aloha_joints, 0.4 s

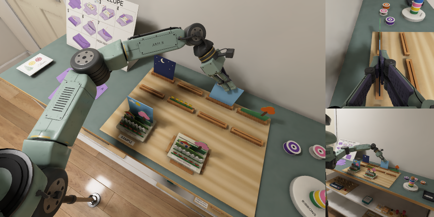R joints -36 95 82 72 -131 -61 -130, 884 -187 130, 16 -78 -60, -98 -20 0, 1. Torso joints 616. Base. Camera 382 -220 583, 44 31 -84, 64 -76 6
[-0.634, 1.661, 1.435, 1.249, -2.279, -1.064, -2.272, 0.01, 0.616, 0.000, 0.000, 0.000]

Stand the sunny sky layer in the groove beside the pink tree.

[-0.666, 1.713, 1.427, 1.307, -2.309, -1.057, -2.316, 0.00, 0.616, 0.000, 0.000, 0.000]
